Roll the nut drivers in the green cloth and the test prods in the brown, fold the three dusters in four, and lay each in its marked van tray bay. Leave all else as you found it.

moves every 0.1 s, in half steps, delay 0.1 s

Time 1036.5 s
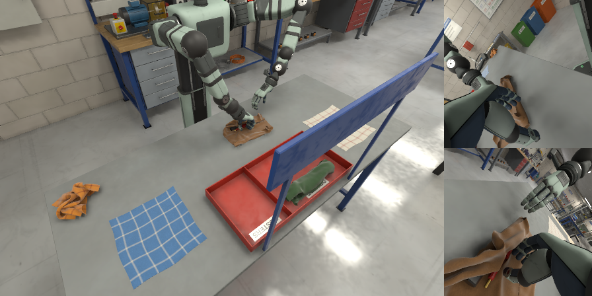C545 R528684472500600500583500556025t512521604i518558605m504558605r489558602e476574454 L549673508500600501581500559060t513497605i518425606m503425606r489424602e593573561

R497488499t500494500i500506500m499506500r500507500 L494498500500502500500t500506500i500494500m500494500r500494500
R499476498t500493500i500508500m500507500r500508500 L492498501498504501500t500509500i500493500m500491500r500492500
R501470497 L492500502497504499500t500510499i500490499m500489500r500489500
R501472497 L492500502499504498500t500508499i500492499m500491500r500494500
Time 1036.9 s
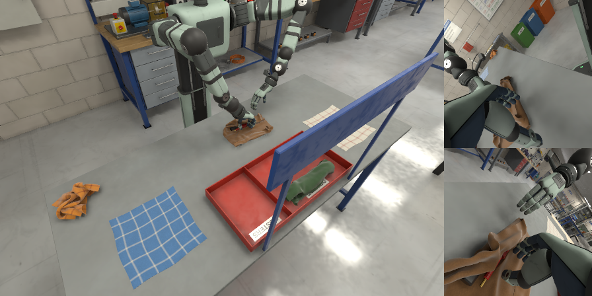C545 R529680471500600500583500556038t512515604i518565605m503565605r489565602e476571455 L548673508500600500582500558078t513506605i518416605m503415606r489415602e593573560

R501472496m500501500 L492498501500504500500i500495499r500495500
R498472492501502502500 L490498501
R487478479500516500500 L485500501500502500500
R474486466500530500500 L480500498
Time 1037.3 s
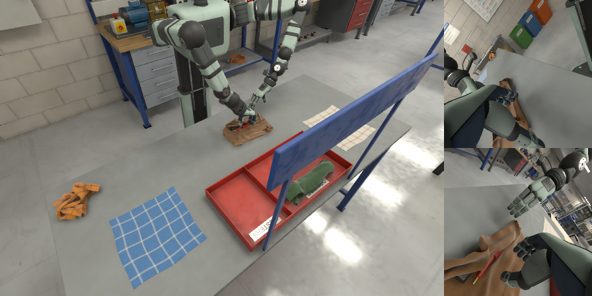C545 R528674469500600500586500552040t512513604i518566605m504566605r489566602e473566455 L547674508500600500583500556081t513510603i518411604m503410606r489410602e593573559

R466490461502534499500 L477500495
R465490457500536500500 L477500495
R467490458500536500500 L478502497
R470490459500536500500 L480502498
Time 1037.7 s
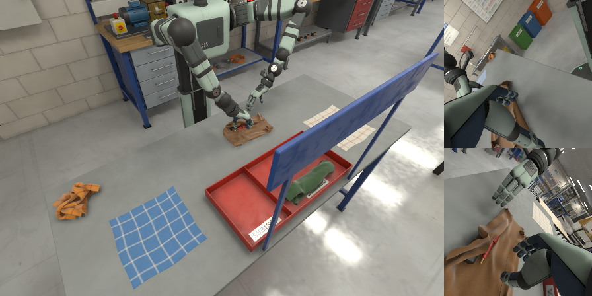C545 R522673461500600500595500530040t512513604i518566605m504566605r489566602e467564452 L543674507500600500583500555081t513510603i518411604m503410606r489410602e592573556

R470490459500538500500e462490485 L480500498
R469490457500538500500 L478500497
R469490457497536499500 L478502497
R469490462498536501500 L478502497
